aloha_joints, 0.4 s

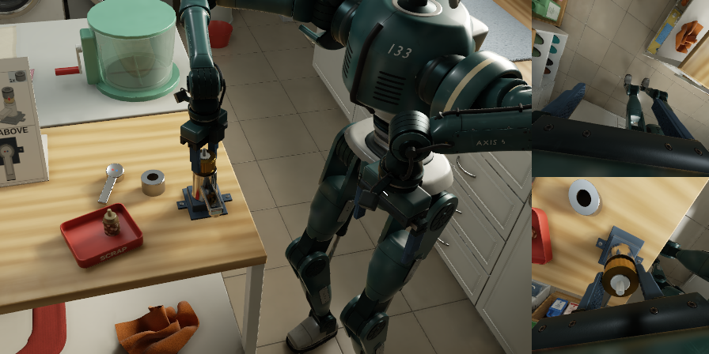R joints 93 44 -106 110 -93 76 135, 423 -173 133, 0 0 -100, -93 -37 0, 50. L joints -18 121 24 125 116 -76 43, 346 305 287, 0 0 -100, 0 -100 0, 110. Torso joints 482. Base. Camera 950 747 1023, -46 -59 -66, -82 56 7
[-0.315, 2.112, 0.413, 2.178, 2.027, -1.325, 0.747, 1.00, 1.622, 0.767, -1.849, 1.920, -1.621, 1.332, 2.348, 0.45, 0.482, 0.000, 0.000, 0.000]

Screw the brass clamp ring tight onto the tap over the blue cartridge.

[-0.315, 2.112, 0.413, 2.177, 2.027, -1.325, 0.746, 1.00, 1.622, 0.764, -1.850, 1.915, -1.613, 1.338, 2.344, 0.59, 0.482, 0.000, 0.000, 0.000]
